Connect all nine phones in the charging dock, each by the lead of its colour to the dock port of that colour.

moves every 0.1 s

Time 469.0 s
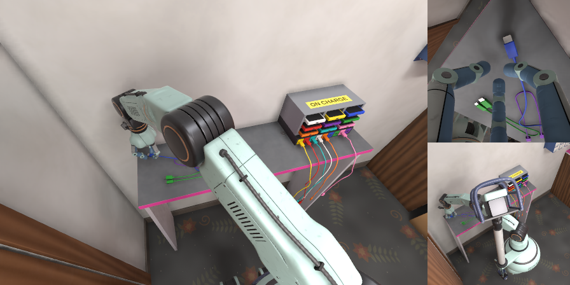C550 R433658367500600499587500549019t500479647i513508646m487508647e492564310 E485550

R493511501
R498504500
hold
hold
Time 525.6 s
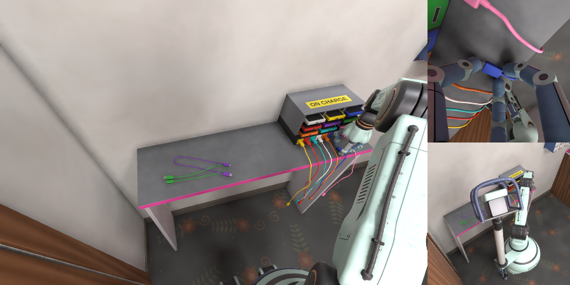C550 R638665380500600500535500406027t500466646i514508647m487507646e593561319 E485550

Rt500505503
Rt500507503i500499500
Rt500508502i500500501m500500501
Rt500507499i501500501m501501501
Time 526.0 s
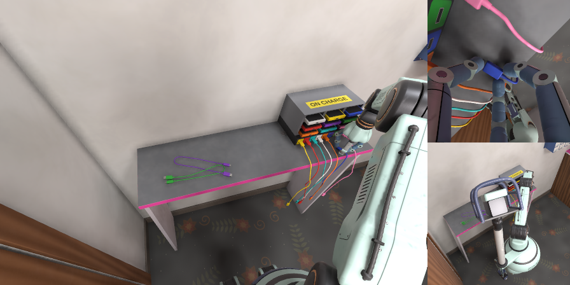C550 R638664380500600501535501406026t500470650i514508647m486508647e593561319 E485550

Rt500505496m501501501
Rt500502494
Rt500495494i498499499m502498499
Rt500492494i497498498m503497498
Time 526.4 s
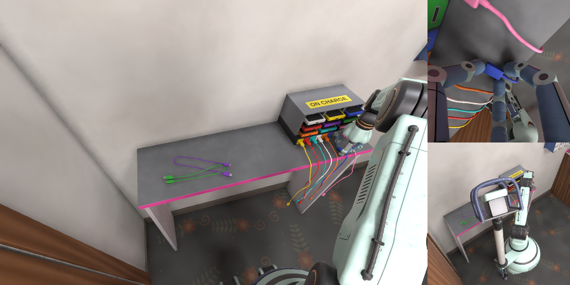C550 R638665380500600500535500406025t500470643i514508647m487508647e593561319 E485550

Rt500495501i499499499m501499499
Rt500500505i499500500
Rt500502505i500501500
Rt500504505m499500500
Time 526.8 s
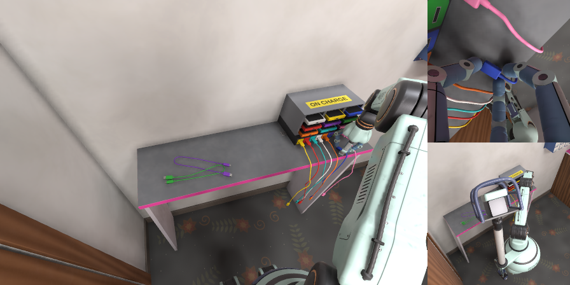C550 R638665380500600500535500406026t500467647i513508646m487508647e593561319 E485550

Rt500505504
Rt500505502i501500500
Rt500504499
Rt500502496
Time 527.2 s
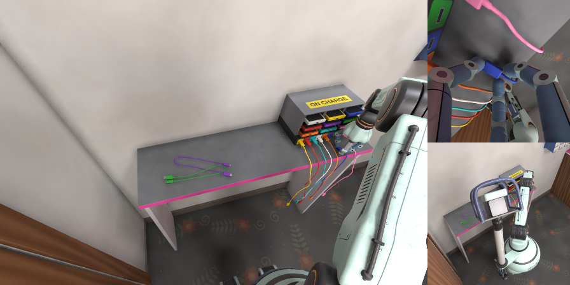C550 R638664380500600501535501406024t500470649i513508646m487507647e593561319 E485550

Rt500500493
Rt500496493
Rt500495494i499499500
Rt500497500
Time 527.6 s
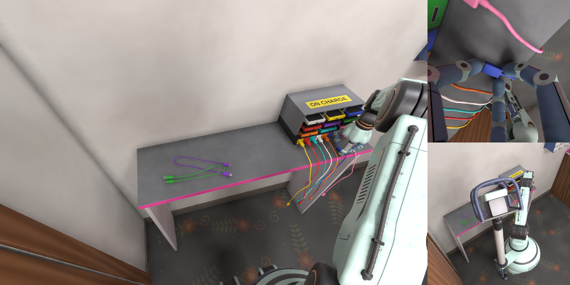C550 R638665380500600500535500406027t500467641i513508646m486508647e593561319 E485550

Rt500500504i499499501
Rt500501505i499499501
Rt500502504
Rt500503504i484490493m511494496
